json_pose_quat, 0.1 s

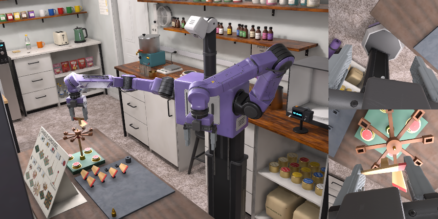R 397 -618 279, 1 2 -100, 48 -88 -2, 63. L 424 183 358, 0 0 -100, 25 -97 0, 94. Base. Camera 1396 832 987, -71 -60 -38, -62 78 -7
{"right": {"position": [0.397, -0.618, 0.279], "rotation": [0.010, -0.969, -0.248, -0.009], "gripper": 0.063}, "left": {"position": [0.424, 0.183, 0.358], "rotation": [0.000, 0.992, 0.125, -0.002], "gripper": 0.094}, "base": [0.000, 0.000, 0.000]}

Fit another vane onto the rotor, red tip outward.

{"right": {"position": [0.396, -0.642, 0.287], "rotation": [0.013, -0.990, -0.141, -0.008], "gripper": 0.052}, "left": {"position": [0.423, 0.183, 0.358]}}
